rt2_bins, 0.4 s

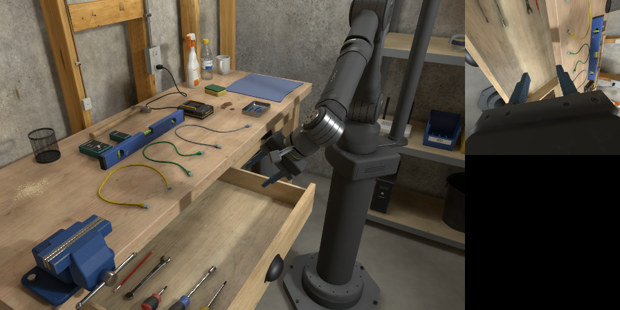R 537 316 287, 50 -44 -74, 54 -51 67, 54. Camera 812 1052 800, -23 -83 -50, -96 27 0

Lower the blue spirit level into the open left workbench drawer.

0 157 62 127 154 161 121 129
